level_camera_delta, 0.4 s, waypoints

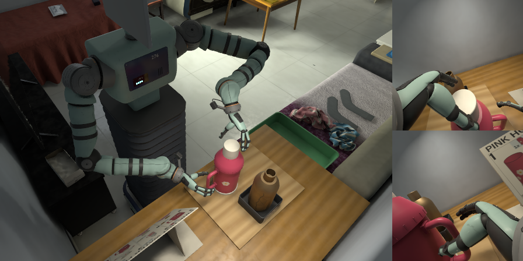R 71 986 584, 93 26 26, 27 0 -96, 70, tips 13 -2 104, 18 80 105, 3 80 105. L 152 810 651, -27 89 -37, -80 1 60, 81, tips 12 11 103, 18 -88 105, 4 -90 106. Base. Camera 1924, 1 75 66, 100 -2 0

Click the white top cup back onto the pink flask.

R427481498500500500500t500500500i500500500m500500500 L516411523500500500500t500501500i500499500m500500500 B500500500
